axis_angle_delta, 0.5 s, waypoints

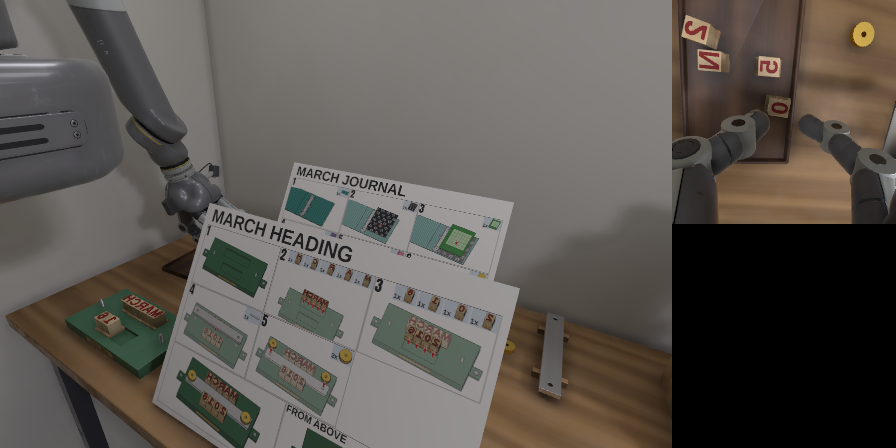R 488 249 872, 26 -10 -96, 11 -99 13, 26, tips 0 -26 176, 30 125 157, 0 24 178, -30 124 157. Base. Camera -3 -373 1265, 78 47 -42, 52 -85 2

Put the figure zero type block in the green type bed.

position: 1.0 0.2 -0.6; rotation: -0.04 -0.11 -0.99 9.7; gripper: 2.6; thumb: 0.0 0.0 0.0; index: 0.0 0.0 0.0; middle: 0.0 0.0 0.0; ring: 0.0 0.0 0.1
base: 0.0 0.0 0.0
